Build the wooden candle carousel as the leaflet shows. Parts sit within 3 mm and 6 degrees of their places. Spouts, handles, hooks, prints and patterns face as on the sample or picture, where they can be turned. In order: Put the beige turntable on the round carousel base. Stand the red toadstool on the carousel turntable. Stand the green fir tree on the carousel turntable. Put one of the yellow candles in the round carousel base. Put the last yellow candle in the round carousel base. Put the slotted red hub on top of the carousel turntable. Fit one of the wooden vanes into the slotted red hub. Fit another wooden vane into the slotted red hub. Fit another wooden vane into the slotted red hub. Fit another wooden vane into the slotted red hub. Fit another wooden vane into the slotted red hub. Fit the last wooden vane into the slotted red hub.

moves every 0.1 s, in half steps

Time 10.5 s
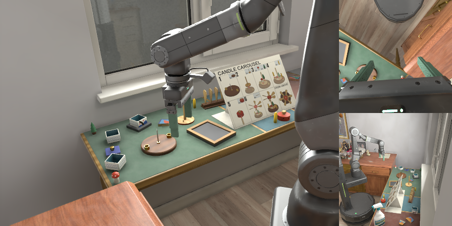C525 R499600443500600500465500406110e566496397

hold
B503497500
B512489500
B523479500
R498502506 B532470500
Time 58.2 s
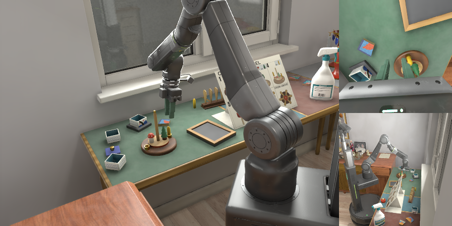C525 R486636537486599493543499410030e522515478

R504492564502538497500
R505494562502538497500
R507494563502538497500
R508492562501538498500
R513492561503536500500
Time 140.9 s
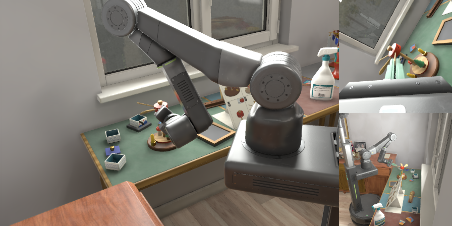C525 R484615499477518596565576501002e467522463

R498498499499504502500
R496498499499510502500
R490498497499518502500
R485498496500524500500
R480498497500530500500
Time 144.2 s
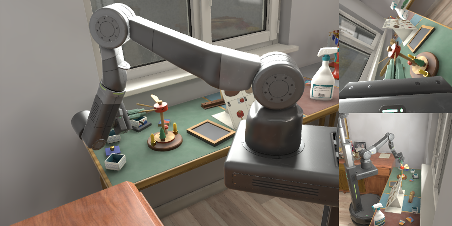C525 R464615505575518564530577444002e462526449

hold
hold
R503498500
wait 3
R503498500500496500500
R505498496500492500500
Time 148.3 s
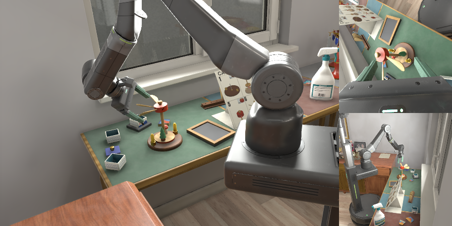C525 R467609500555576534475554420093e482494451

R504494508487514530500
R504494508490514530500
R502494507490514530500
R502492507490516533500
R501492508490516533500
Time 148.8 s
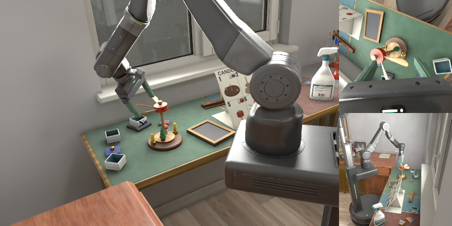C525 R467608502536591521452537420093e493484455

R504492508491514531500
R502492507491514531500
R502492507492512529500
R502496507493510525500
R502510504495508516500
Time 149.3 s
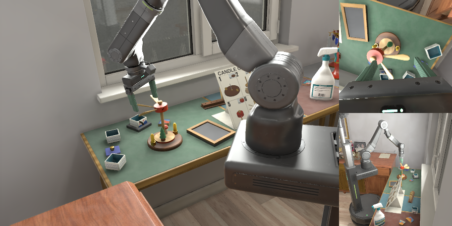C525 R467607505510599509435514425093e503478458

R502522504498504509500
R503520502
R503508500
hold
R501500498
hold
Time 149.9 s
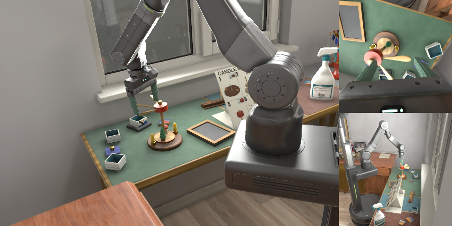C525 R467611505508599509434512426093e503479460

hold
hold
R503512500497500500500
R506526502496500502500
R505528504
R504522501
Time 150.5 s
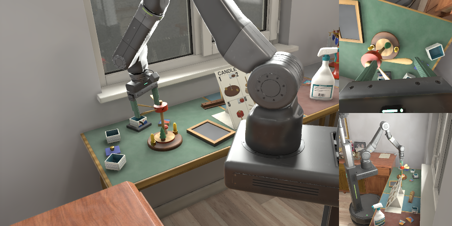C525 R468615506507599507434510426093e500481463

R503516500
R501508498500500500492
R503508500500498500500
R506508502500498500485
R509508505501496498500
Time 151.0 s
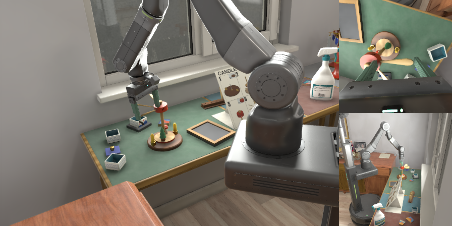C525 R468617506509599509434512426085e499482463

R509508505504494498486
R506508502
R506508502501498498500
hold
hold
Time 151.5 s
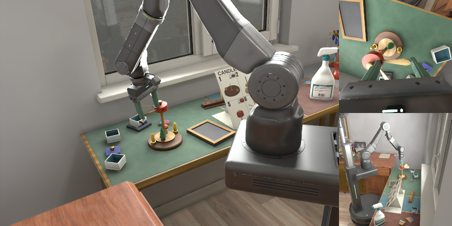C525 R469617507511599512437516424075e498483463

R504506498499500502506
hold
hold
hold
R500498497497500500510
R499490494497500500506
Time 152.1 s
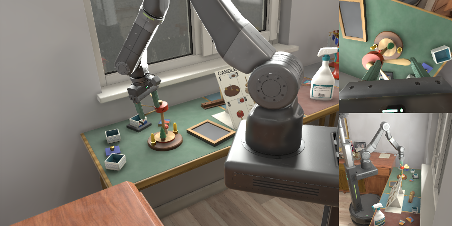C525 R469617507511599512437516424071e499483463

R498476493
R498460493499500502460
R505444504500502503460
R518434519499504502460
R540440543497508500463
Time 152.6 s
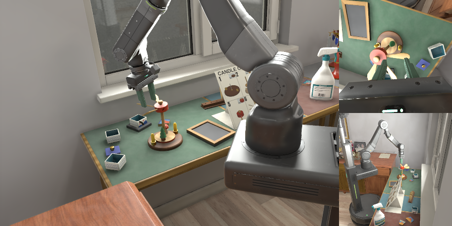C525 R470605508510599511436515425032e506476460

R557458564497510500500
R566484574498512503500
R570506577498512503500
R571520578499512502500
R568524578499512502500
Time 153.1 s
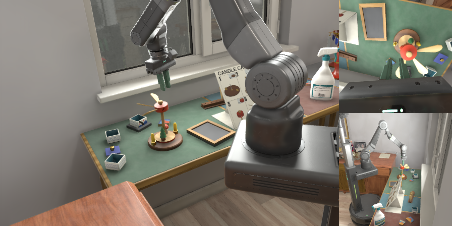C525 R486602526509599507428511431016e516476471

R568522578499512502500
R570522577499512502500
R570522577498512503500
R568522576498512503500
R567522577499512502500
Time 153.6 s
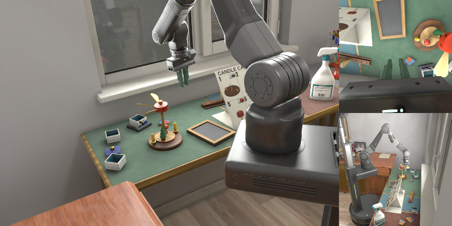C525 R506609550507600503420507440016e522483488

R567522577499512502500
R570522577499512502500
R570522577500510503500
R568522576500510503500
R568522576499512502500
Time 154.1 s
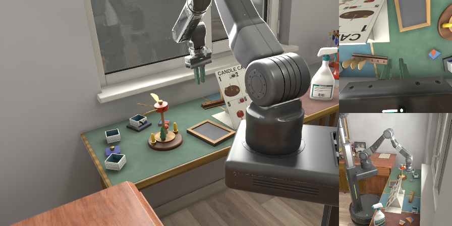C525 R525616572505600501414504449016e531493504

R567522577499512502500
R567522577499512504500
R567522577499512504500
R568522576499512502500
R562522571499510502500
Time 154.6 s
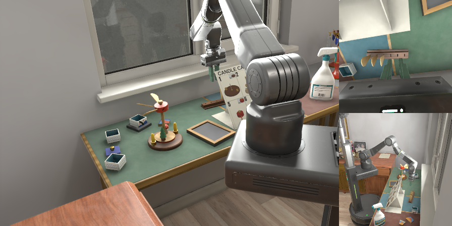C525 R543622594502600498409501459016e541509519

R553524562500510503500
R538526539
R519528518500502500500
R506518505
R501510498
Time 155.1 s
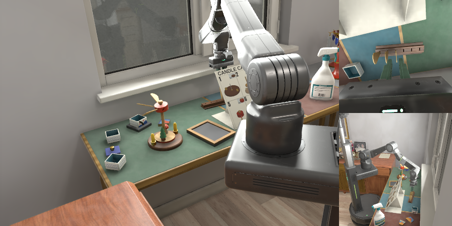C525 R552629603501600497407500464016e546520527

hold
R500500497
hold
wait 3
R498498496
hold
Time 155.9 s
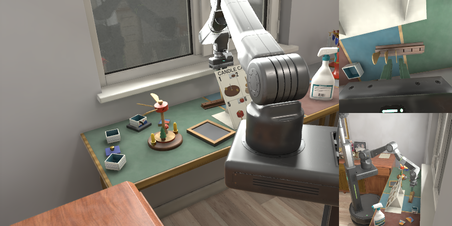C525 R552630603501600498407500464016e546521527

hold
hold
R501508498
R502522497
R502536497502500501500
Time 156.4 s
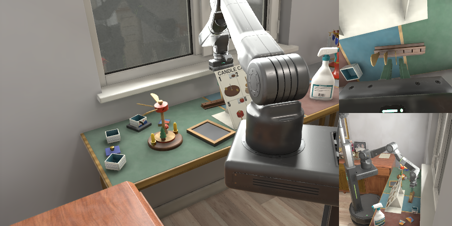C525 R552633603501600498407500464016e546522527

R500540497
R500534497
R500524497
R501512498
R501504498
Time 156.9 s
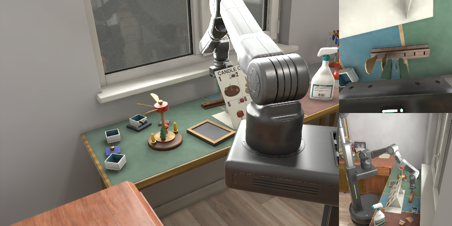C525 R552641603500600498407499464016e546527529

hold
R501500498501502498484
hold
R500498497500500500500
hold
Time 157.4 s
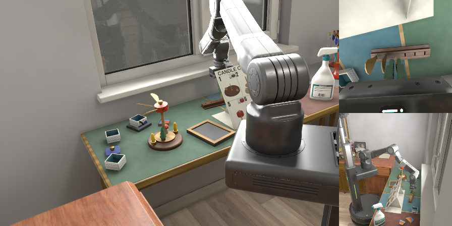C525 R552641603501600498407500464002e546527529

hold
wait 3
R501484498
R500466497
R499446492501496498500
R495438484501492496500
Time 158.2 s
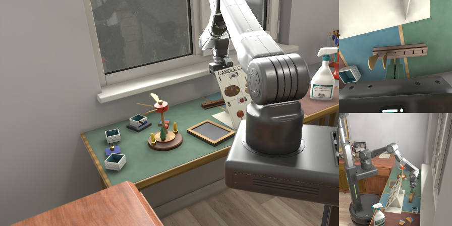C525 R551636603501600499407500464002e546522527

R489442469499484489500
R482454451498474483500
R479460443499468479500
R480460444499468479500
R479460446499470479500
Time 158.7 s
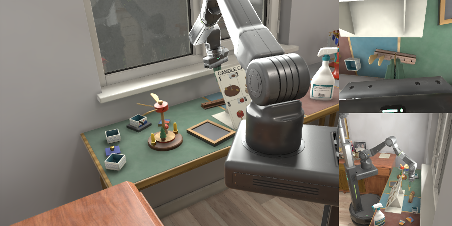C525 R547622591517599500419514442002e539507518

R477462444500470480500
R476466443500468480500
R473470446503468480500
R470476447505470481500
R466480446505470481500
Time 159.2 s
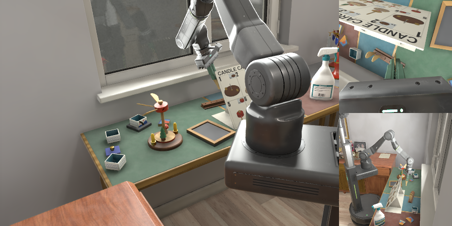C525 R540613576534594510444528422002e530494505

R463486446506470482500
R462490448509470482500
R461494449511468483500
R458498450512468484500
R455500450512470484500
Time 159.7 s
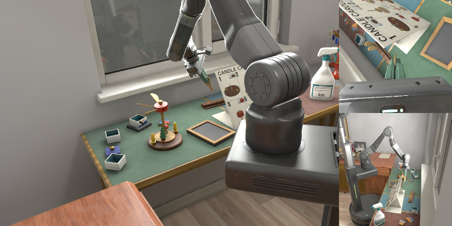C525 R529611563544585529475543413002e521488494

R452502450512470484500
R452502450512468484500
R455502450512468484500
R455500450512470484500
R456500448514470485500
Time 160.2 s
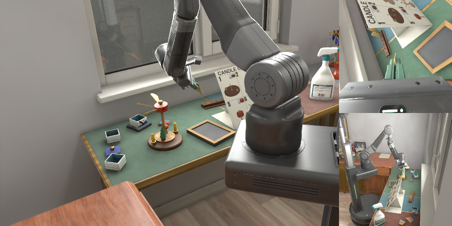C525 R515612549544573552508555417002e511487486

R459500445515468487500
R462502445516468489500
R464502442516468489500
R468500440517468491500
R472500438518470493500
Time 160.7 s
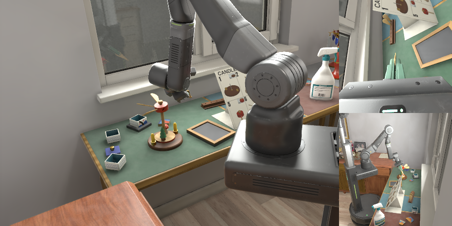C525 R505612534533559574537564433002e502490480

R476500436519470495500
R477500434521468496500
R480500434520468498500
R483500434520470498500
R483500431520470498500
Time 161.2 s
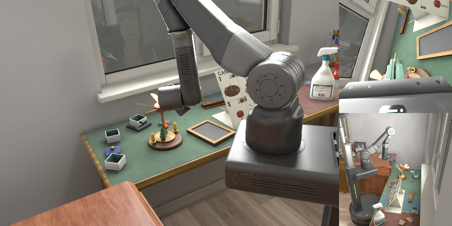C525 R499613516510542590556572460002e489498475

R483500431521468499500
R483500431521468499500
R483500431520470498500
R483500431520470498500
R483500437521472499500
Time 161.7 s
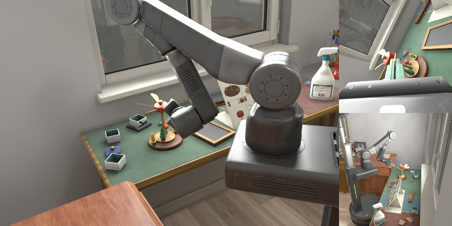C525 R493613497483525595565576492002e469517463

R483500447518474499500
R484504478513482500500
R487506510507492501500
R492504519503498500500
R496500512
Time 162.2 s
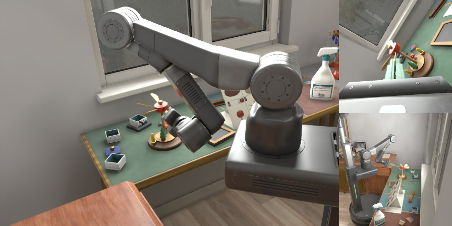C525 R489614493470515594565575509002e464529461

hold
hold
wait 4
R503500500
R504500501
hold
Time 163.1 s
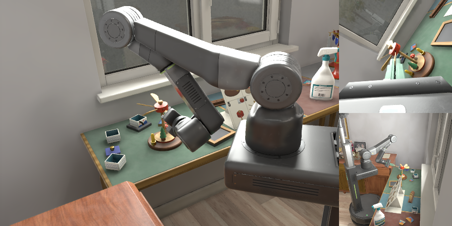C525 R489614493470515594565575509002e464529463

hold
hold
R498500509
R494502518
R493502522500498500500
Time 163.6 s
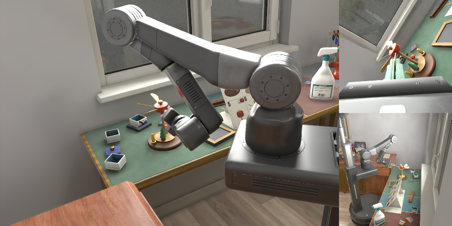C525 R488615496470515594565575509002e466529467

R495500519
R497498513
R499500507
R499500504
R498500506
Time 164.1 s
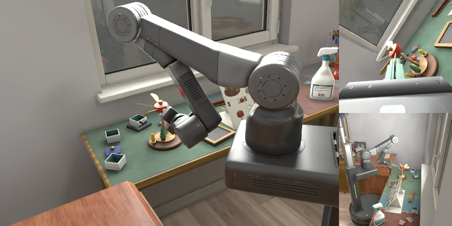C525 R487615499469515594565575509002e469528473

R498500506
R499500504
hold
hold
hold
R500498500497504500500
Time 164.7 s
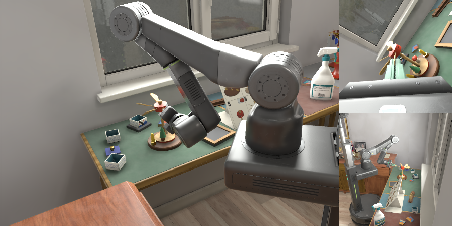C525 R486615500470515594565575509002e470528475

R496496499493510499500
R488496496494520501500
R482496497497528500500
R478498496499532502500
R476498494499536502500
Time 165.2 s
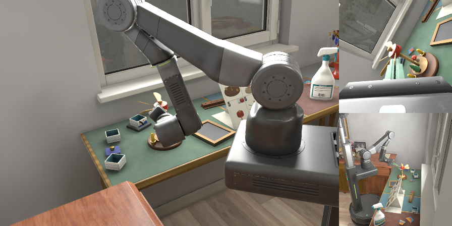C525 R482614500492518598565576491002e467517456

R475498496500538500500
R476498499500538500500
R478498503502538501500
R476498504500538500500
R476500504500536500500
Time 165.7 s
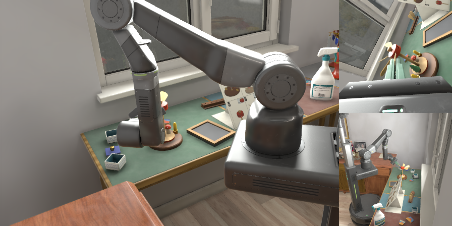C525 R474614500527519594557576469002e466513441

R478500506500536500500
R480498510500538500500
R480498512500538500500
R479498514502536501500
R481500515502536501500
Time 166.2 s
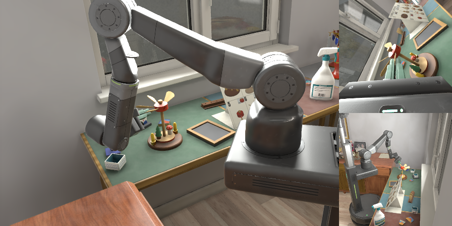C525 R468614503558519579542576451002e464518443

R483500515500534500500
R486498515500530500500
R490498513500522500500
R494498508500514500500
R499498504500508500500
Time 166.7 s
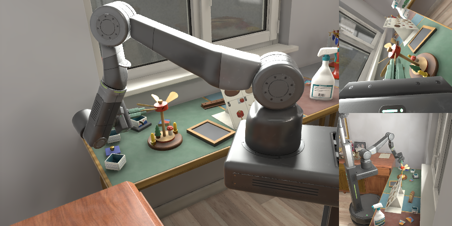C525 R465614506575518564531576442002e462524449

R500498503502504501500
hold
hold
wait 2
R503500500
hold
